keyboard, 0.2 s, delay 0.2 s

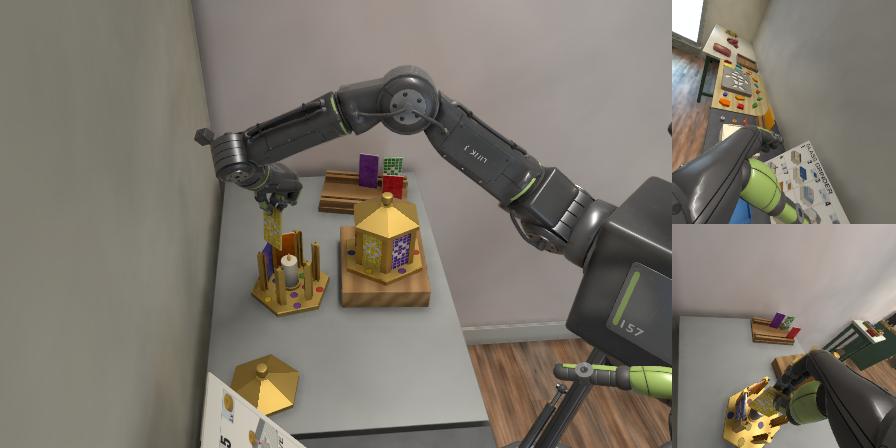R -124 750 924, -9 99 10, 68 -2 73, 1, tips 15 38 124, 24 54 126, 6 54 126, -10 42 56, -22 41 51. L 226 508 301, -92 38 7, 1 -16 99, 96, tips 15 12 123, 21 -106 124, 4 -106 125, -13 -107 122, -28 -104 102. Base. Camera 985, 0 65 76, 100 0 0

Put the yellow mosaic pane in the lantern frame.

R> a2 f2 s4 x1
